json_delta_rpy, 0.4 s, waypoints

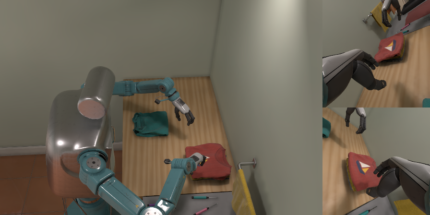R 540 -130 917, 16 11 -98, 74 64 19, 49, tips 15 15 124, 21 79 125, 4 79 125. L 543 177 914, 15 -11 -98, -67 72 -18, 50, tips 15 -14 124, 21 -79 125, 4 -79 125. Base. Camera 232 -998 2220, 11 70 -71, 99 -14 2

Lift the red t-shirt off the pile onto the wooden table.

{"right": {"position": {"x": 63.9, "y": -46.2, "z": -30.3}, "rotation": {"roll": 9.4, "pitch": -9.1, "yaw": 10.8}, "grip": 0.49, "thumb": {"thumb_x": 0.2, "thumb_y": 0.6, "thumb_z": 0.0}, "index": {"index_x": 0.0, "index_y": -1.0, "index_z": 0.0}, "middle": {"middle_x": 0.0, "middle_y": -0.3, "middle_z": 0.0}}, "left": {"position": {"x": 66.9, "y": -35.7, "z": -35.3}, "rotation": {"roll": -10.8, "pitch": -8.1, "yaw": -11.6}, "grip": 0.50, "thumb": {"thumb_x": 0.3, "thumb_y": -0.3, "thumb_z": 0.0}, "index": {"index_x": -0.1, "index_y": 0.5, "index_z": 0.0}, "middle": {"middle_x": 0.0, "middle_y": 1.0, "middle_z": 0.0}}, "base": {"forward": -0.1, "left": 0.1, "turn_left": 0.0}}
